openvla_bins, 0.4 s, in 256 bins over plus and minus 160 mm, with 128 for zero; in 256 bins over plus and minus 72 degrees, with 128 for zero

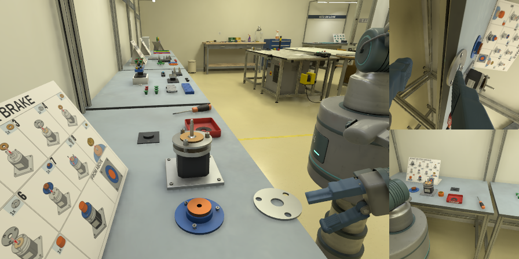R 266 157 536, -89 31 32, -41 -87 -29, 73. Base. Camera 376, 0 -92 -38

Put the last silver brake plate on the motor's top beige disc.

125 131 127 131 127 143 93 128 128 128
